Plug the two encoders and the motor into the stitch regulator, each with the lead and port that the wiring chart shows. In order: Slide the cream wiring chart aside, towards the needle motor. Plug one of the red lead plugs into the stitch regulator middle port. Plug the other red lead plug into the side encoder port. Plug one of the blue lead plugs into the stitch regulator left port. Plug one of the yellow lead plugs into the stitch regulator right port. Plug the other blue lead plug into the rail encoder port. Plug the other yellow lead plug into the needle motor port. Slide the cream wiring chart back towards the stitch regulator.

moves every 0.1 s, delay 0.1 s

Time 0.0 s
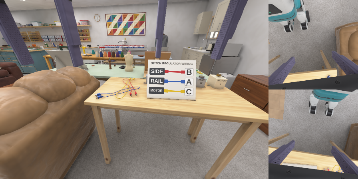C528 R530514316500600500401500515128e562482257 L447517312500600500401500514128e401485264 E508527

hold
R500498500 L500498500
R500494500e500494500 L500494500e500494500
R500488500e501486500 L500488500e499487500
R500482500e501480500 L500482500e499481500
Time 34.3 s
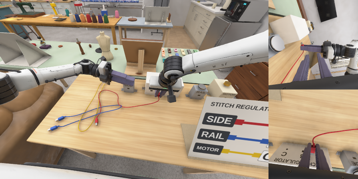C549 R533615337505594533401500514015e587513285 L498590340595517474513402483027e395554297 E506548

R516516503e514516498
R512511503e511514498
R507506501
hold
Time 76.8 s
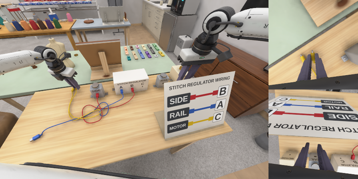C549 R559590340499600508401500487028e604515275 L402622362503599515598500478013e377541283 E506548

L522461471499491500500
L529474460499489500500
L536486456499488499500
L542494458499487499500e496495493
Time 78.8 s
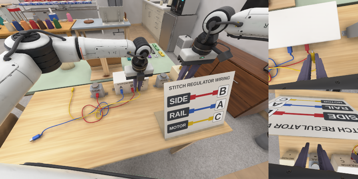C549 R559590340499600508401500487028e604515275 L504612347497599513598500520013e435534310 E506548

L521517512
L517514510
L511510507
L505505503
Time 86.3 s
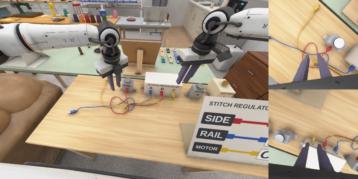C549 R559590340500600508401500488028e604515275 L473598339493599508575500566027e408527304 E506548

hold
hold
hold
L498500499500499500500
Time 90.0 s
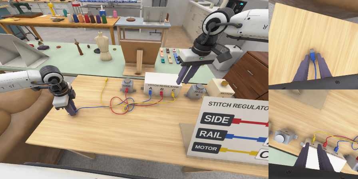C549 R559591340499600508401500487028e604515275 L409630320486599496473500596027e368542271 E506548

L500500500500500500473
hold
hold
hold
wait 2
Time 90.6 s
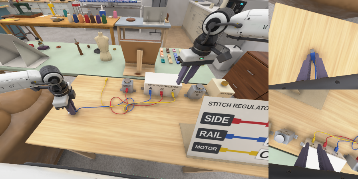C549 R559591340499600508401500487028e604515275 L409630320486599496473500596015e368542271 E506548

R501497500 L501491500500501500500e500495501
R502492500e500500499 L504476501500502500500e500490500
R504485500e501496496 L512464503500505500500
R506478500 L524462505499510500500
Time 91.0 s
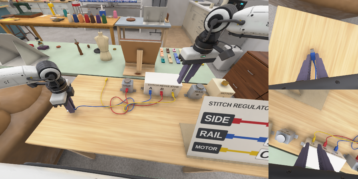C549 R559588340499600508401500487028e604514274 L411623321486599497475500597015e368539271 E506548

R506468498 L536469509499516500500
R505459496 L546481511500521500500
R506456495 L549490512500523500500
R508460496 L548493511500522500500
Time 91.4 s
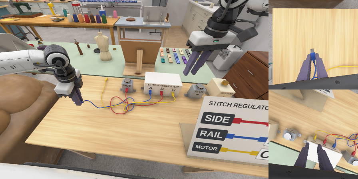C549 R562572338499600508401500487028e605510271 L427611324486599500501500600015e374535280 E506548

R510468498 L542494510500519500500
R511477499e499490495 L535493509500516499500e522493520
R508486500 L524495506500511499500
R504494500 L511497503
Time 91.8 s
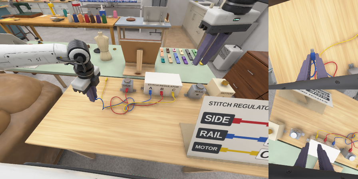C549 R566560338499600508401500487028e604505269 L444608328486599504528501596015e386532292 E506548

hold
hold
hold
B500500497
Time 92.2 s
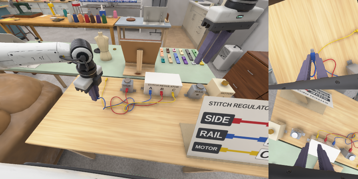C549 R567559338499600508401500487028e604504268 L446608329486599504530500596015e388532293 E506548

B500500489
B500500477
L501500500500501500500 B500500464
B500500453
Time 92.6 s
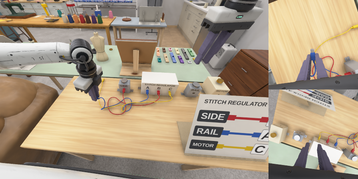C549 R567559338499600508401500487028e604504270 L446608329487599504530500595015e387532292 E506548

R501500499 L501500500 B500500444
R501500499 B500500437
B500500431
R501500500 L501500500 B500500426
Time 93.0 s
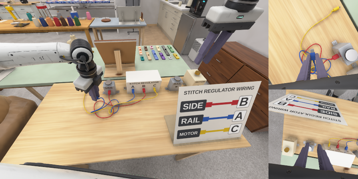C549 R567559337499600508401500487028e605504268 L446608329487599504530500595015e388532293 E506548

B500500424
B500500424
B500500426
L500500500501500500500 B500500429
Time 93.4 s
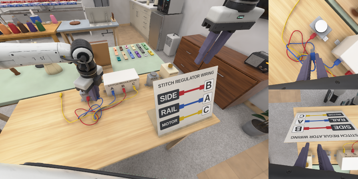C549 R567559337499600508401500487028e605505268 L446608329486599504530501595015e388532294 E506548

B500500435
B500500443
L499500500 B500500452
R499500500 B500500463
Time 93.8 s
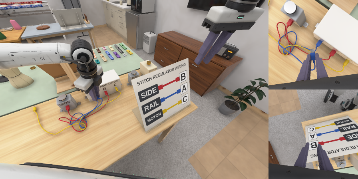C549 R567559337499600508401500487028e605505268 L446608329486599505530500595015e388532294 E506548

L499500500 B500500474
R499500500 B500500486
R498500501 L498500500
hold
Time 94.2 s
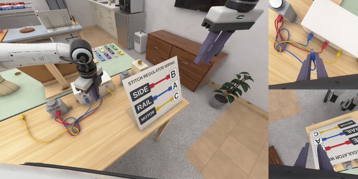C549 R567559337499600508401500487028e605505268 L446608329486599505530500595015e388532293 E506548

hold
hold
hold
L515501512500504500500
L531503524500509500500
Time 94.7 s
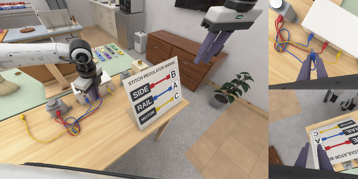C549 R567559338499600508401500487028e604505268 L446608329486599505530500595015e387532293 E506548

L542506532500513500500
L546508537501517500500
L544509541501522500500
L542508545501525499500
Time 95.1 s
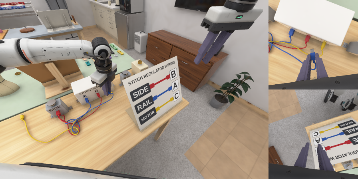C549 R567559338499600508401500487028e604504268 L462611341487599506548501588015e404533303 E506548

L541506546501525499500
L539504544502522499500
L536507537502517500500
L531512528502512500500
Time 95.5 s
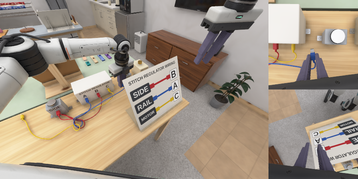C549 R567559338499600508401500487028e604504268 L480614360490599509575501566015e426537310 E506548

L525515518502508500500
L517513511
L509508506501502499500
hold
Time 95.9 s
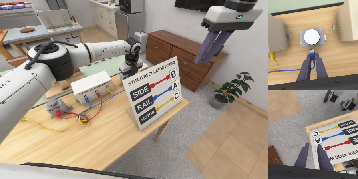C549 R567559338499600508401500487028e604504268 L491619368491599511583501556015e442542310 E506548

hold
hold
L498499503
L496499506
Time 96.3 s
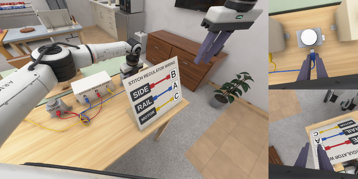C549 R567559338499600508401500487028e604504268 L492620369492599512584500555015e442542310 E506548

L496500506
L497500505
L498500504
L497499505
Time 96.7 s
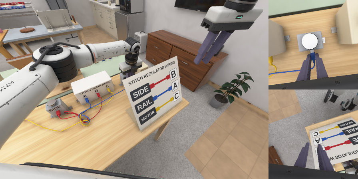C549 R567559338499600508401500487028e604504268 L490620371492599512584500555015e443543310 E506548

L496499506
L495499507
L496499507
hold
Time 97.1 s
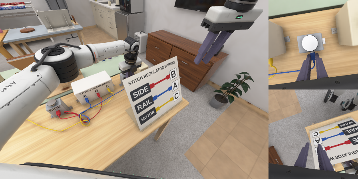C549 R567559338499600508401500487028e604504269 L490620372493599511584500555015e444543310 E506548

hold
L498499504
hold
L497499505
L496499507
L495499508
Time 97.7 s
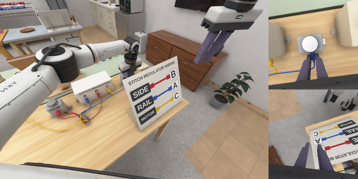C549 R567559338499600508401500487028e604504269 L490620372493599511584500555015e444543310 E506548

L494499509
hold
hold
L494499510
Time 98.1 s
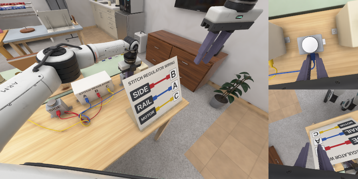C549 R567559338499600508401500487028e604505269 L489620373493599510584500555015e445544310 E506548

L493499512
hold
hold
hold
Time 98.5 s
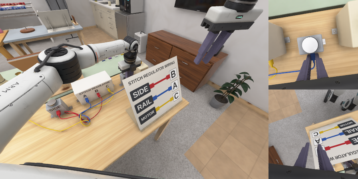C548 R567559338499600508401500487028e604505269 L489620373493599509584501555015e446544310 E506548

L496500506
L499500501
L500499500
hold
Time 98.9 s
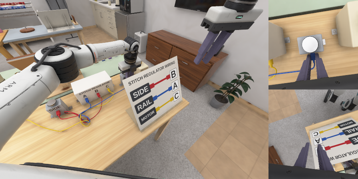C549 R567559338499600508401500487028e604504268 L490620372493599512584500555015e444543310 E506548

hold
L498499503
L496499506
L495499508
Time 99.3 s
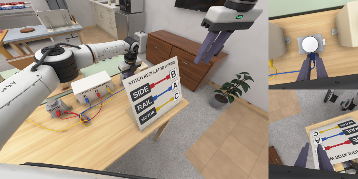C549 R567559338499600508401500487028e604504269 L489620373493599511584500555015e444543310 E506548

L493499510
L492499512
L491499514
hold
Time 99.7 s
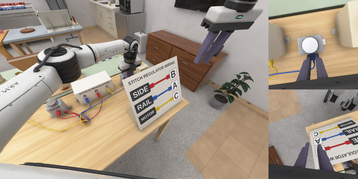C548 R567559338499600508401500487028e604505269 L489620373494599508584501555015e446544310 E506548

L491500514504499502500
hold
hold
L497499506
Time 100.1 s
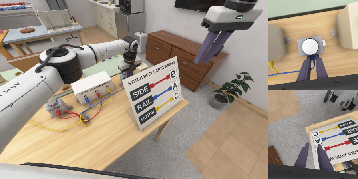C548 R567559338499600508401500487028e604505269 L489620374493599509584501555015e446544310 E506548

L500499501
L501499499
L501499498
L501499498
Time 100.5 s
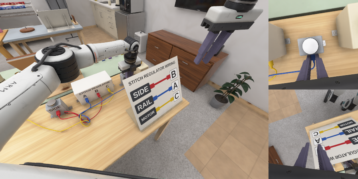C549 R567559338499600508401500487028e604504268 L489620373492599512583500555015e444543310 E506548

hold
hold
L502499498500500500513
hold
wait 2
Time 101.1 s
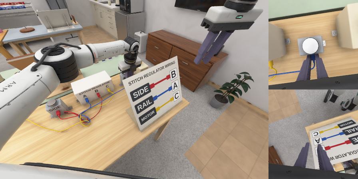C549 R567559338499600508401500487028e604504268 L489620373492599512583500555015e444543310 E506548

hold
hold
L500494499
L500482499
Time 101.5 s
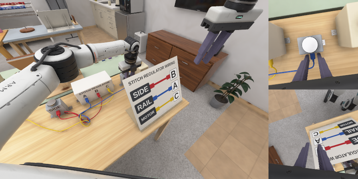C549 R567559338499600508401500487028e604504268 L489620373492599512583500555028e444543310 E506548

L501471498
L503466495
L504461491499499500500
L504455487499497500500
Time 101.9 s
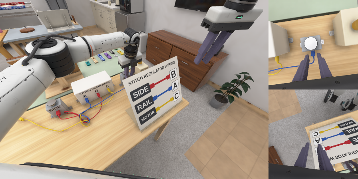C549 R567559338499600508401500487028e604504268 L490607371492599512583500555028e442535310 E506548

L495464483499494500500
L480485479499490500500
L472497483499487499500
L473494491499486499500
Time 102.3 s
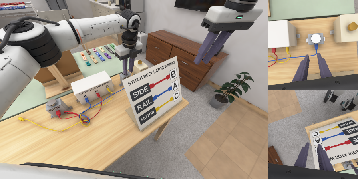C549 R567559338499600508401500487028e604505269 L485595364491599511576500564028e430529310 E506548

L481491497499490500500
L492495499499495500500
hold
hold
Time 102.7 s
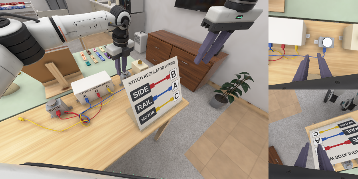C549 R567559338499600508401500487028e604505269 L479592363491599509568499573028e427528309 E506548

hold
B500500505
B500500517
B500500534
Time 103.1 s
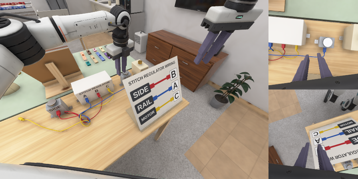C549 R567559338499600508401500487028e604505270 L479592363491599509568500573028e426528309 E506548

R498500501 L497501501 B500500549
B500500560
R498500500 B500500564
R499500500 L500499499 B500500563
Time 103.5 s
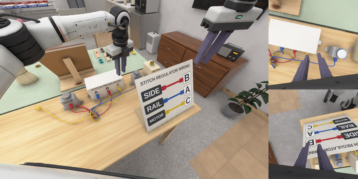C549 R566559338499600508401500487028e603504271 L479593363491599509568500574028e424528307 E506548

L500499499 B500500557
B500500546
L501500500 B500500530
R502500499 L502500500 B500500512
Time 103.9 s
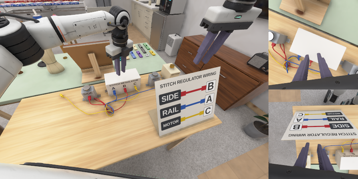C549 R566559338500600507401500487028e604504269 L479592363491599509568500573028e426528309 E506548

R503500499 L503500500
hold
hold
hold
